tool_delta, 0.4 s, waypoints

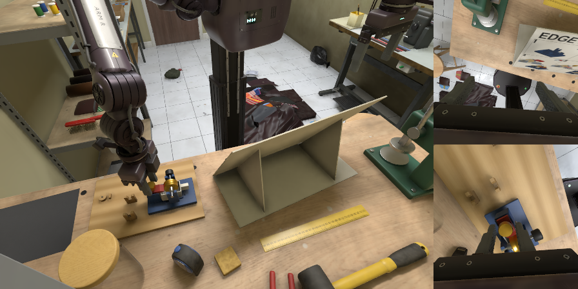R -210 493 346, 0 100 0, 14 0 99, 35. L 396 281 571, 0 100 0, -90 0 -44, 110. Base. Camera 1466, -4 71 71, 100 6 0

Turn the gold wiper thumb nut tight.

R500500500500500500465 L501500500500500500500 B500500501
